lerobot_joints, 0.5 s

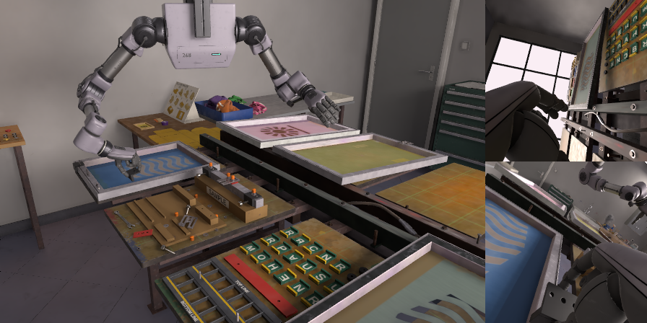R joints -20 45 106 95 -87 -95, 235 -320 84, -9 25 -96, -18 95 27, 23, tips 14 20 124, 23 71 126, 5 45 63, -12 42 56, -28 40 51. L joints -24 35 132 -11 -51 4, 427 413 282, 42 53 -74, -90 36 -26, 96, tips 15 12 123, 26 -105 124, 5 -106 125, -16 -106 122, -40 -102 103. Torso joints 707. Base. Camera 1688 -242 668, -90 23 -36, 25 97 0
{"right_j1.pos": -19.8, "right_j2.pos": 44.7, "right_j3.pos": 105.9, "right_j4.pos": 94.6, "right_j5.pos": -86.8, "right_j6.pos": -95.0, "right_grip.pos": 24, "right_thumb_x.pos": 14.4, "right_thumb_y.pos": 19.8, "right_thumb_z.pos": 124.4, "right_index_x.pos": 22.6, "right_index_y.pos": 71.2, "right_index_z.pos": 125.6, "right_middle_x.pos": 5.0, "right_middle_y.pos": 44.9, "right_middle_z.pos": 63.0, "right_ring_x.pos": -11.7, "right_ring_y.pos": 41.9, "right_ring_z.pos": 56.1, "right_little_x.pos": -27.6, "right_little_y.pos": 39.7, "right_little_z.pos": 51.2, "left_j1.pos": -23.9, "left_j2.pos": 35.0, "left_j3.pos": 132.2, "left_j4.pos": -10.5, "left_j5.pos": -51.5, "left_j6.pos": 3.7, "left_grip.pos": 100, "left_thumb_x.pos": 15.0, "left_thumb_y.pos": 12.0, "left_thumb_z.pos": 123.1, "left_index_x.pos": 25.9, "left_index_y.pos": -105.4, "left_index_z.pos": 124.4, "left_middle_x.pos": 5.0, "left_middle_y.pos": -106.2, "left_middle_z.pos": 125.3, "left_ring_x.pos": -16.1, "left_ring_y.pos": -106.3, "left_ring_z.pos": 121.7, "left_little_x.pos": -39.7, "left_little_y.pos": -102.0, "left_little_z.pos": 103.2, "t1.pos": 706.8, "forward.pos": 0.0, "left.pos": 0.0, "turn_left.pos": 0.0}

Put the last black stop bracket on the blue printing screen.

{"right_j1.pos": -19.6, "right_j2.pos": 44.4, "right_j3.pos": 105.9, "right_j4.pos": 94.3, "right_j5.pos": -87.0, "right_j6.pos": -94.8, "right_grip.pos": 9, "right_thumb_x.pos": 15.7, "right_thumb_y.pos": 29.5, "right_thumb_z.pos": 123.4, "right_index_x.pos": 21.7, "right_index_y.pos": 61.8, "right_index_z.pos": 123.7, "right_middle_x.pos": 5.0, "right_middle_y.pos": 44.9, "right_middle_z.pos": 63.0, "right_ring_x.pos": -11.5, "right_ring_y.pos": 41.2, "right_ring_z.pos": 56.5, "right_little_x.pos": -27.3, "right_little_y.pos": 39.2, "right_little_z.pos": 51.8, "left_j1.pos": -24.0, "left_j2.pos": 35.8, "left_j3.pos": 132.0, "left_j4.pos": -10.6, "left_j5.pos": -51.3, "left_j6.pos": 4.5, "left_grip.pos": 100, "left_thumb_x.pos": 15.0, "left_thumb_y.pos": 12.0, "left_thumb_z.pos": 123.1, "left_index_x.pos": 25.9, "left_index_y.pos": -105.4, "left_index_z.pos": 124.4, "left_middle_x.pos": 5.0, "left_middle_y.pos": -106.2, "left_middle_z.pos": 125.3, "left_ring_x.pos": -16.1, "left_ring_y.pos": -106.3, "left_ring_z.pos": 121.7, "left_little_x.pos": -39.7, "left_little_y.pos": -102.0, "left_little_z.pos": 103.2, "t1.pos": 706.8, "forward.pos": -39.7, "left.pos": -61.3, "turn_left.pos": -0.1}
